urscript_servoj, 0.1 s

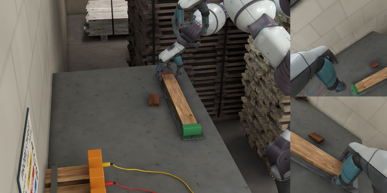R joints -9 63 16 131 31 -67 54, 494 -467 37, 0 0 -100, 95 -32 0, 42, tips 21 15 153, 21 100 155, 9 54 81. L joints 106 19 -58 117 57 -107 63, 619 -99 410, 0 0 -100, -95 32 0, 53, tips 21 -8 153, 21 -107 155, 9 -54 93. Torso joints 463. Base. Camera 1465 1205 985, -40 -78 -48, -89 46 -2
servoj([-0.1502, 1.0923, 0.2839, 2.2942, 0.5444, -1.1686, 0.9385]) # right
rq_move(166) # right
set_thumb([0.021, 0.015, 0.153]) # right
set_index([0.021, 0.100, 0.155]) # right
set_middle([0.009, 0.054, 0.081]) # right
servoj([1.8419, 0.3364, -1.0126, 2.0408, 0.9990, -1.8630, 1.0920]) # left
rq_move(142) # left
set_thumb([0.021, -0.008, 0.153]) # left
set_index([0.021, -0.107, 0.155]) # left
set_middle([0.009, -0.054, 0.093]) # left
set_torso([0.463])
set_base([0.000, 0.000, 0.0000])

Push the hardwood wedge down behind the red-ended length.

servoj([-0.1566, 1.1156, 0.3383, 2.3218, 0.5938, -1.2065, 0.9381]) # right
rq_move(162) # right
set_thumb([0.021, 0.014, 0.153]) # right
set_index([0.021, 0.102, 0.155]) # right
set_middle([0.009, 0.053, 0.090]) # right
set_thumb([0.021, -0.007, 0.153]) # left
set_base([0.000, 0.000, 0.0004])
